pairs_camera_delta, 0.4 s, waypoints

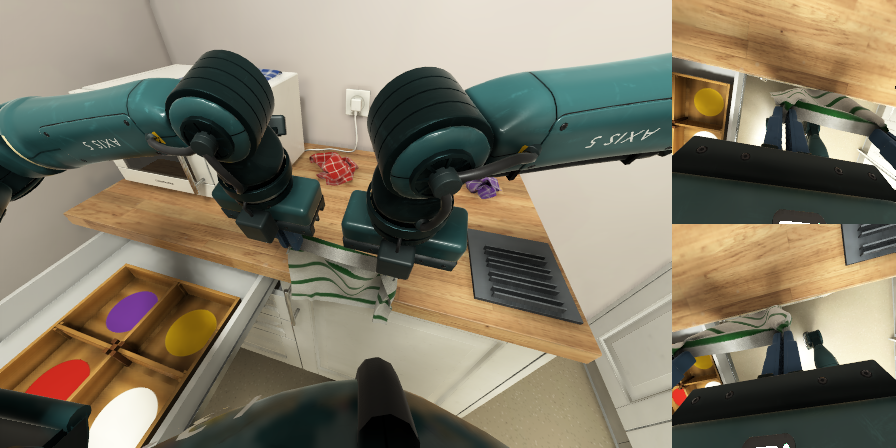R 75 57 332, 10 53 84, 95 20 -23, 3. L -66 23 365, 9 53 85, 95 20 -22, 7. Base. Head 8 42. Camera 587, 0 -74 -67

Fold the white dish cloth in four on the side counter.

R: position x=+13 y=+11 z=+37 rotation rx=-1.6 ry=-0.2 rz=+0.2 grip=-3 | L: position x=+11 y=+10 z=+37 rotation rx=-1.4 ry=-0.6 rz=+0.7 grip=-1 | base forward=+0 left=+0 turn_left=+0.0 | head pan=+0.1 tilt=-0.1
